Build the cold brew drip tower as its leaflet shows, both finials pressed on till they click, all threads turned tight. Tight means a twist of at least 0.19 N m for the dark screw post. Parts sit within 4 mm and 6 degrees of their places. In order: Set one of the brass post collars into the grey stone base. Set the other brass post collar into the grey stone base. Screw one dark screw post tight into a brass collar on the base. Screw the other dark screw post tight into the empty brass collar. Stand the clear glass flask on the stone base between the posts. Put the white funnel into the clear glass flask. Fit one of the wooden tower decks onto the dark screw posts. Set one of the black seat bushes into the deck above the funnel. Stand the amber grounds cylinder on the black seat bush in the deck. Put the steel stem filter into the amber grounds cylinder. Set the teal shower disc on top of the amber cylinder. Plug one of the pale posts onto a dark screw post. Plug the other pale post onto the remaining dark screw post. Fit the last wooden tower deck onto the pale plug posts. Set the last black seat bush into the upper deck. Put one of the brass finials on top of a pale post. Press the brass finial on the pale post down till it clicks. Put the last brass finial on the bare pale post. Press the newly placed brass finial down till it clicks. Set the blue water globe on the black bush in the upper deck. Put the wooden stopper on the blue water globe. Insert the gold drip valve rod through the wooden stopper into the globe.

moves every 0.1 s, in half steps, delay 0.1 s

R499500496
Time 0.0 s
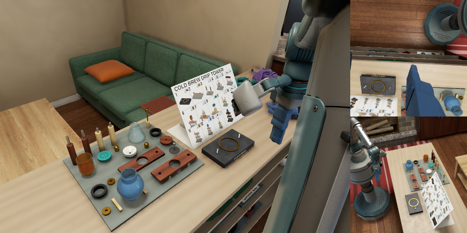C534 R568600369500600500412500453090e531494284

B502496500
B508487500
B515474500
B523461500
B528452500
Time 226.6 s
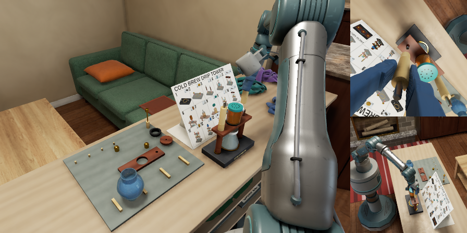C534 R570610458485599503468498405023e558522365

hold
hold
hold
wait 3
R496496495
hold
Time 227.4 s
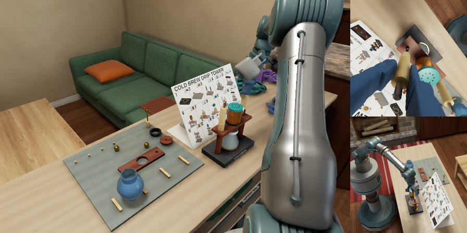C534 R570612458485599504468499405023e558522366

hold
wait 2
R501498497
R503500497
R507502496
R506502494
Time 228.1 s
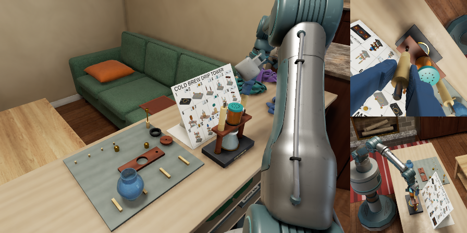C534 R570613458485599504468499405023e558522366

R506502494
R507500496
R507502496
R507502496
R505504494
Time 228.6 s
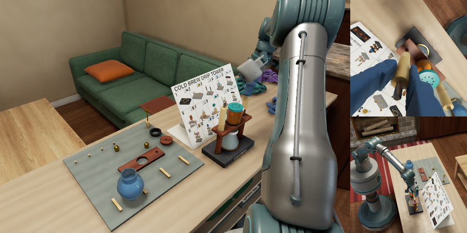C534 R572614458485599504468499405023e559523366

R503506495
R501508496
R499508498
R499508498
R499510496
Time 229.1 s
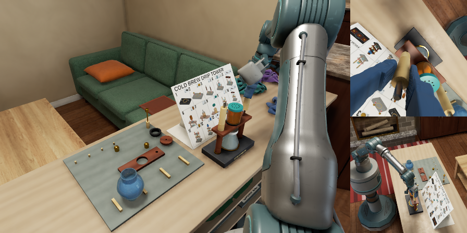C534 R573616457485599504468499405023e560523366

R499510496
R499510496
R499508498
R499508496
R499508496
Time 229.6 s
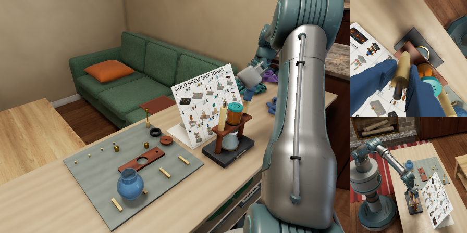C534 R573620457485599504468499405023e560524367

R501508496
R501508497
R501510497
R499510498
R499508496
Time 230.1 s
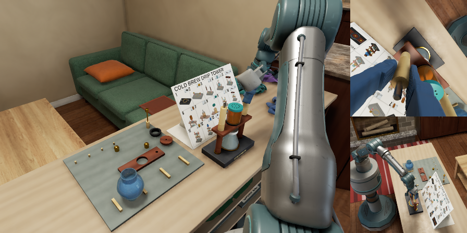C534 R573623457484599504468499405023e560525368

R501506496
hold
R501498497
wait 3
R501498497500500500511
hold
R501496496
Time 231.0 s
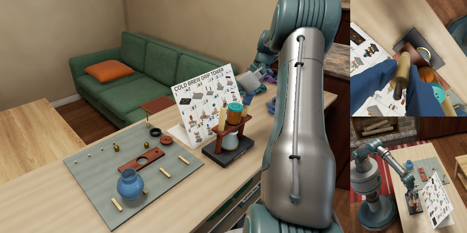C534 R573624457485599504469499405023e560525368

hold
hold
hold
hold
hold
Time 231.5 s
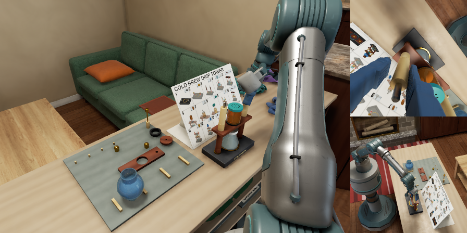C534 R573624457485599504468499405034e560525368

hold
hold
R496494495
R496488495
R496472495
R499450496
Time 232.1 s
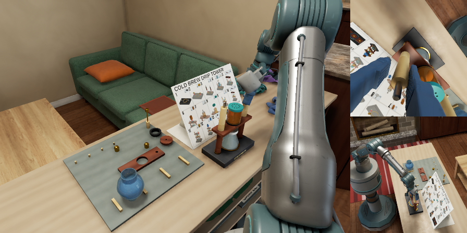C534 R573623457485599504468499405034e560525367

R499422496
R494406494500498500500
R479420488500494500500
R459454482499490498540
R426500473497484497500
